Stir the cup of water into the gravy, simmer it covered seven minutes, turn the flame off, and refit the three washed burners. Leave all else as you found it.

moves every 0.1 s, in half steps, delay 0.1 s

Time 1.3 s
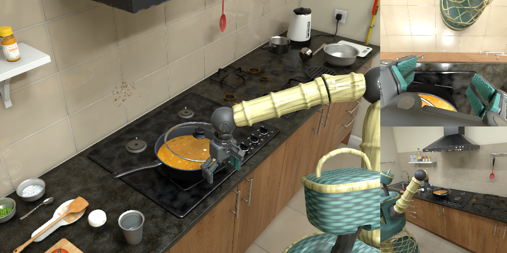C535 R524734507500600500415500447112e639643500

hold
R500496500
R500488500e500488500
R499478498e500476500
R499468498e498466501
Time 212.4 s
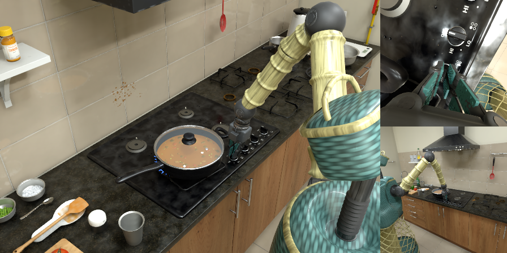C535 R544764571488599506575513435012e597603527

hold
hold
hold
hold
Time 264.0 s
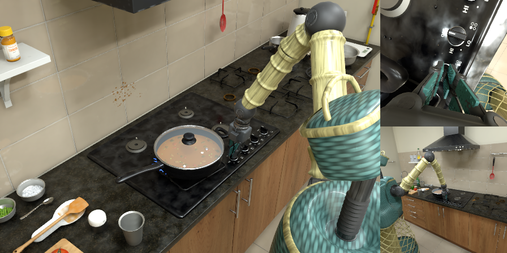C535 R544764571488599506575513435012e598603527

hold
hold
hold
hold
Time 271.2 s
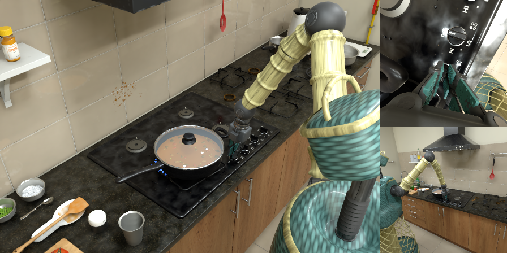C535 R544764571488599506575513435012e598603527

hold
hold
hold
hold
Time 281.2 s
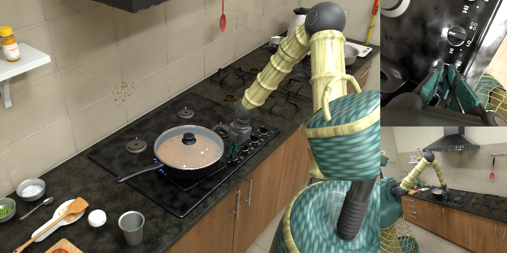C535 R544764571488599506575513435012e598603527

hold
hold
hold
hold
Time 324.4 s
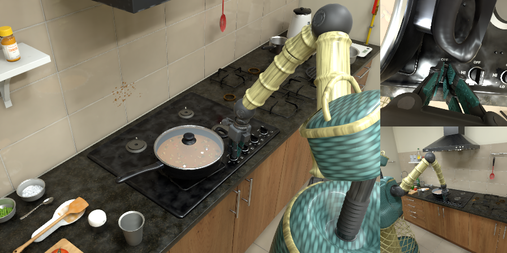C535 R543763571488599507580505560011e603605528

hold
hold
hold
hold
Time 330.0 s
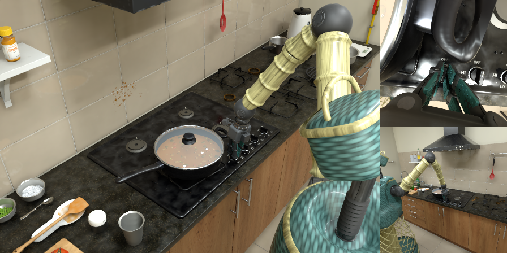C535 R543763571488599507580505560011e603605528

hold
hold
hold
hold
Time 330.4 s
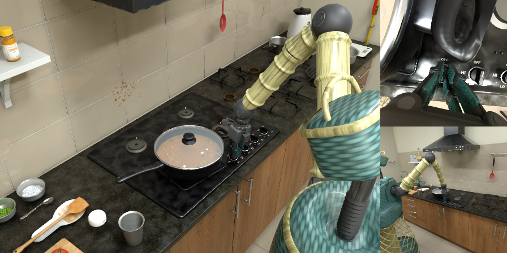C535 R543763571488599507580505560011e603605528

hold
hold
hold
hold
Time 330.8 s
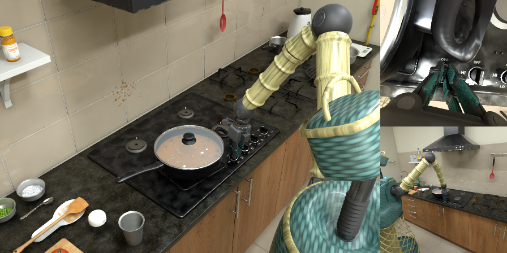C535 R543763571488599507580505560011e603605528

hold
hold
hold
hold
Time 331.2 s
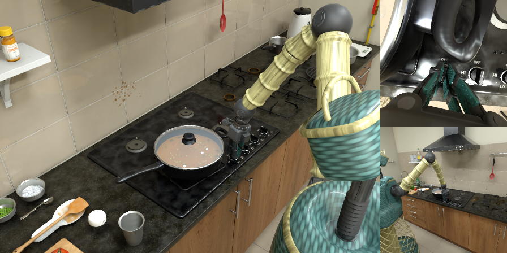C535 R543763571488599507580505560011e603605528

hold
hold
hold
hold
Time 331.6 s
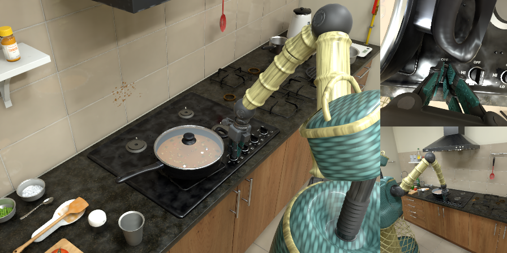C535 R543763571488599507580505560011e603605528

hold
hold
hold
hold
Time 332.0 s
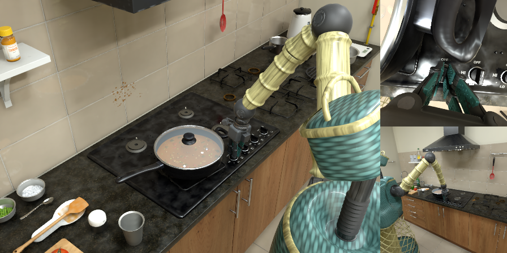C535 R543763571488599507580505560011e603605528

hold
hold
hold
hold
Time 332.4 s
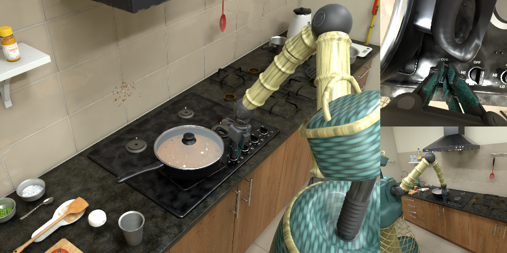C535 R543763571488599507580505560011e603605528

hold
hold
hold
hold
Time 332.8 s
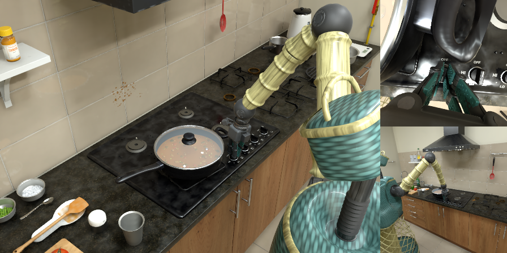C535 R543763571488599507580505560011e603605528

hold
hold
hold
hold
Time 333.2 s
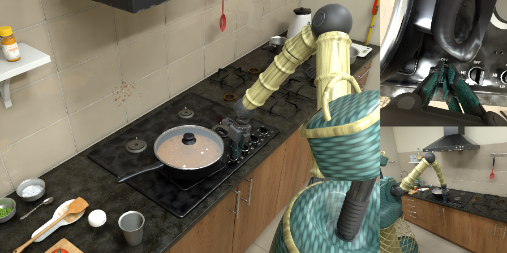C535 R543763571488599507580505560011e603605528

hold
hold
hold
hold
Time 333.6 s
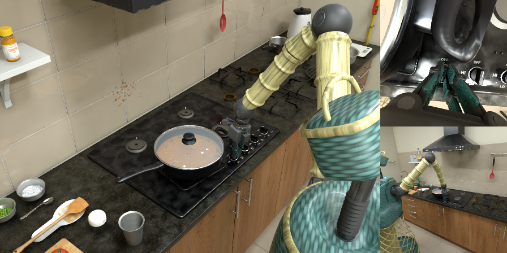C535 R543763571488599507580505560011e603605528

hold
hold
hold
hold
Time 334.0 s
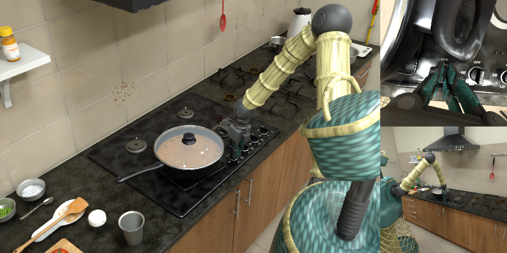C535 R543763571488599507580505560011e603605528

hold
hold
hold
hold
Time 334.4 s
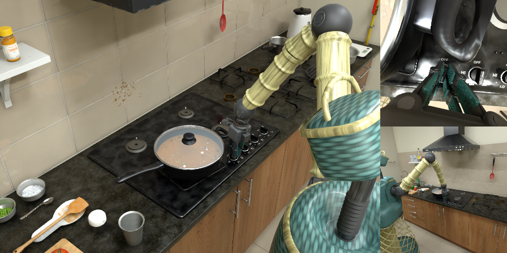C535 R543763571488599507580505560011e603605528

hold
hold
hold
hold
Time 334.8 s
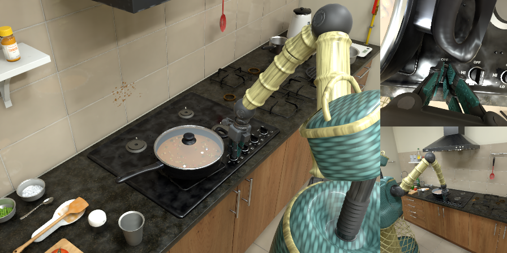C535 R543763571488599507580505560011e603605528

hold
hold
hold
hold
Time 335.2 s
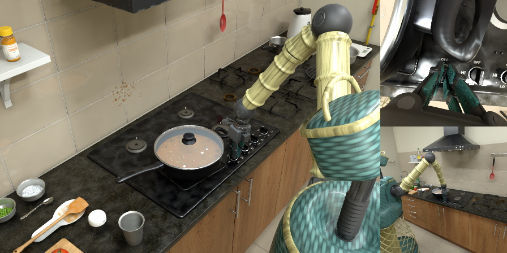C535 R543763571488599507580505560011e603605528

hold
hold
hold
hold
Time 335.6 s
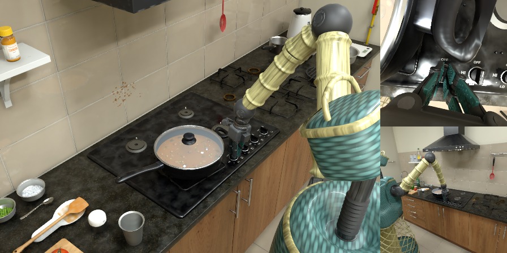C535 R543763571488599507580505560011e603605528

hold
hold
hold
hold
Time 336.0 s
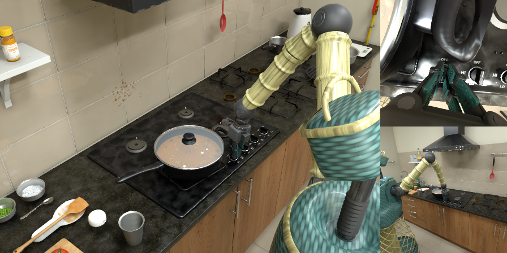C535 R543763571488599507580505560011e603605528

hold
hold
hold
hold
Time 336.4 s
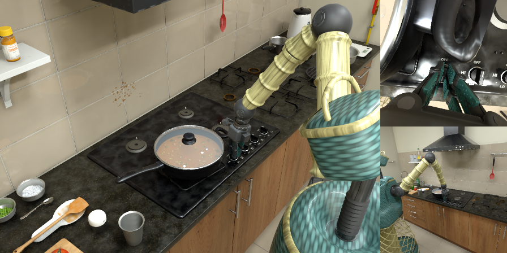C535 R543763571488599507580505560011e603605528

hold
hold
hold
hold
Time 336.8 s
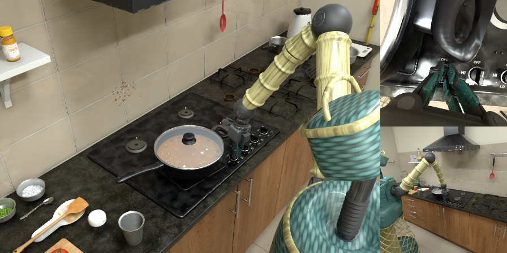C535 R543763571488599507580505560011e603605528

hold
hold
hold
hold
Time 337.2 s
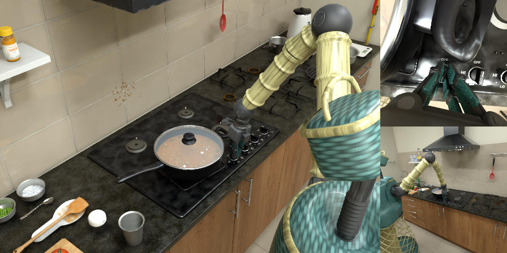C535 R543763571488599507580505560011e603605528

hold
hold
hold
hold
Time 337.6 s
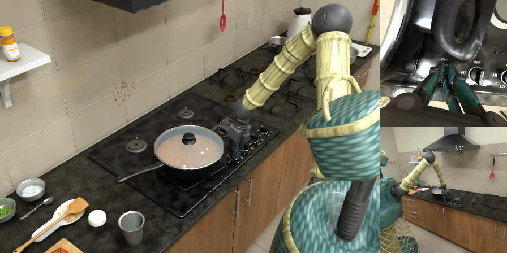C535 R543763571488599507580505560011e603605528

hold
hold
hold
hold
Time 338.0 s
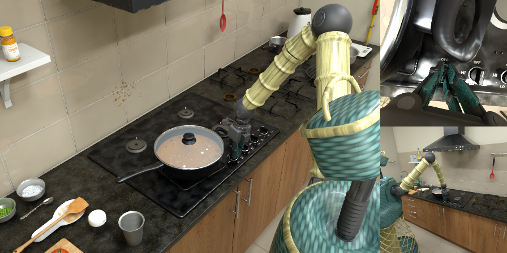C535 R543763571488599507580505560011e603605528

hold
hold
hold
hold
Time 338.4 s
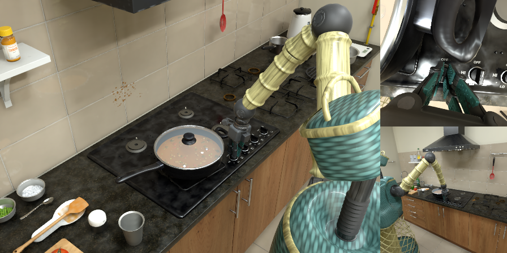C535 R543763571488599507580505560011e603605528

hold
hold
hold
hold
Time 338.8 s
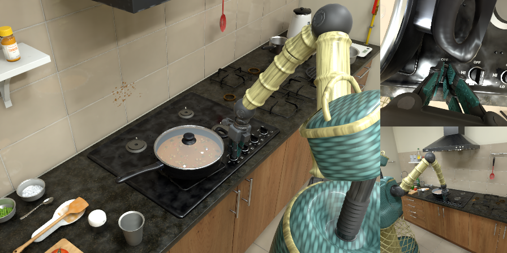C535 R543763571488599507580505560011e603605528

hold
hold
hold
hold
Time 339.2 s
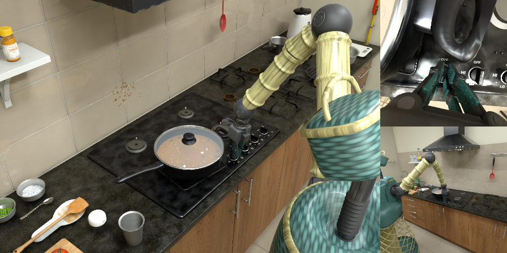C535 R543763571488599507580505560011e603605528

hold
hold
hold
hold
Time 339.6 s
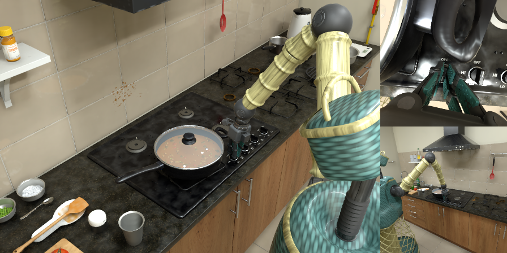C535 R543763571488599507580505560011e603605528

hold
hold
hold
hold
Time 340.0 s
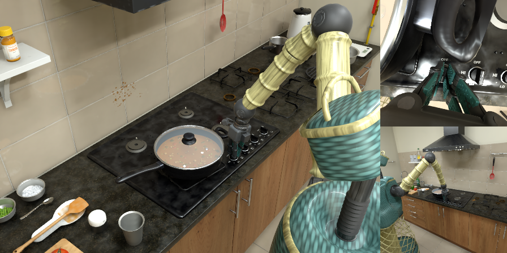C535 R543763571488599507580505560011e603605528

hold
hold
hold
hold
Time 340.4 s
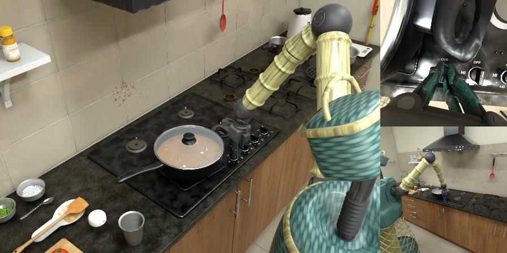C535 R543763571488599507580505560011e603605528

hold
hold
hold
hold
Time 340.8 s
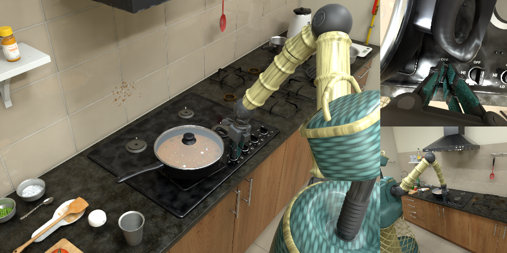C535 R543763571488599507580505560011e603605528

hold
hold
hold
hold
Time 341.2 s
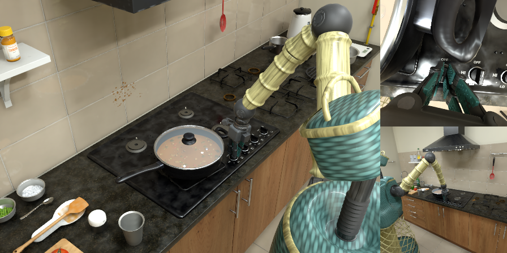C535 R543763571488599507580505560011e603605528

hold
hold
hold
hold
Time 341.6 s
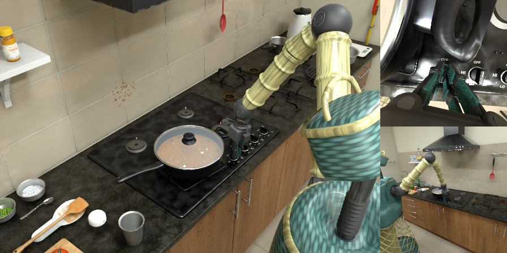C535 R543763571488599507580505560011e603605528

hold
hold
hold
hold
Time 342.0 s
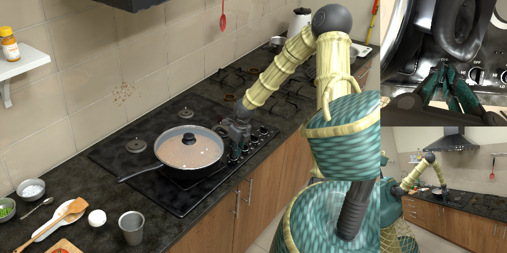C535 R543763571488599507580505560011e603605528

hold
hold
hold
hold
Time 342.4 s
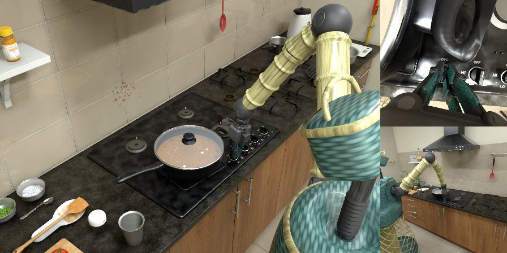C535 R543763571488599507580505560011e603605528

hold
hold
hold
hold
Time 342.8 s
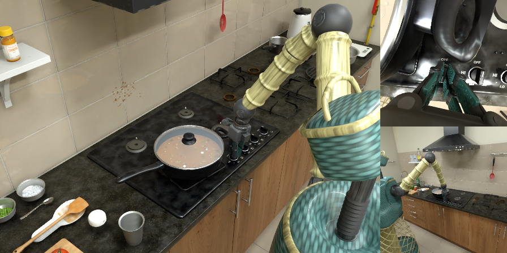C535 R543763571488599507580505560011e603605528

hold
hold
hold
hold
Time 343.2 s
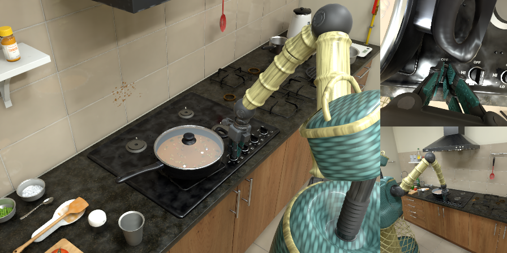C535 R543763571488599507580505560011e603605528

hold
hold
hold
hold
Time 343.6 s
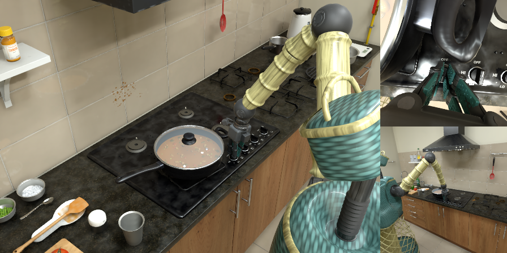C535 R543763571488599507580505560011e603605528

hold
hold
hold
hold
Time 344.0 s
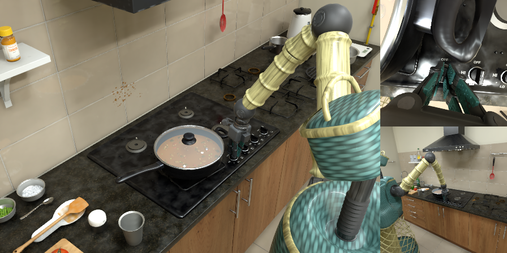C535 R543763571488599507580505560011e603605528

hold
hold
hold
hold
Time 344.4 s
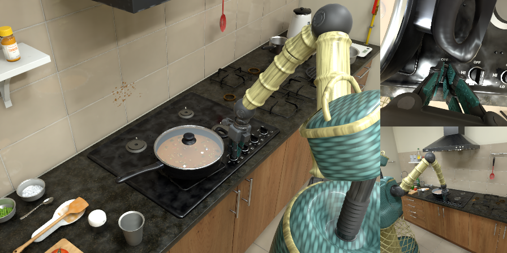C535 R543763571488599507580505560011e603605528

hold
hold
hold
hold
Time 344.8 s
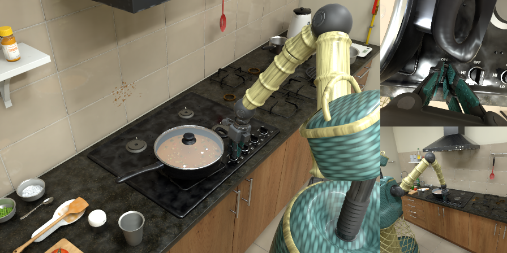C535 R543763571488599507580505560011e603605528

hold
hold
hold
hold
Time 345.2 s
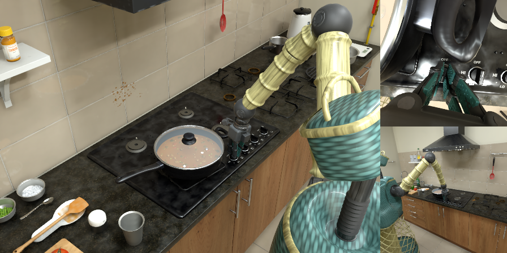C535 R543763571488599507580505560011e603605528

hold
hold
hold
hold
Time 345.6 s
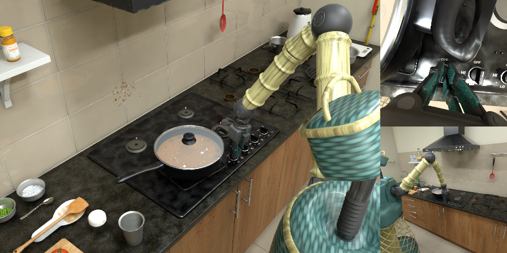C535 R543763571488599507580505560011e603605528

hold
hold
hold
hold
